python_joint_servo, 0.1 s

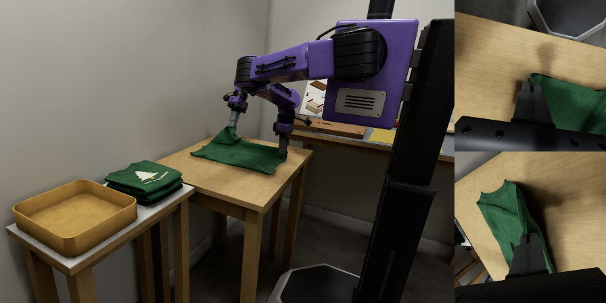R joints 87 43 70 75 104 66 7, 582 -184 825, 0 47 -88, -10 -88 -46, 3. L joints 79 -12 69 83 -75 -82 124, 324 -161 763, 0 -2 -100, -4 100 -2, 4. Torso joints 733. Base. Camera -11 920 1149, 46 -82 -34, -87 -50 4
right.servo_j([1.527, 0.746, 1.230, 1.313, 1.810, 1.160, 0.118])
right.gripper.move(0.003)
left.servo_j([1.385, -0.211, 1.209, 1.447, -1.314, -1.434, 2.166])
left.gripper.move(0.004)
torso.move(0.733)
base.move(0.000, 0.000, 0.000)

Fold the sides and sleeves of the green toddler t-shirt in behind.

right.servo_j([1.585, 0.678, 1.187, 1.327, 1.746, 1.167, 0.335])
right.gripper.move(0.005)
left.servo_j([1.401, -0.107, 1.224, 1.576, -1.378, -1.366, 2.161])
left.gripper.move(0.005)
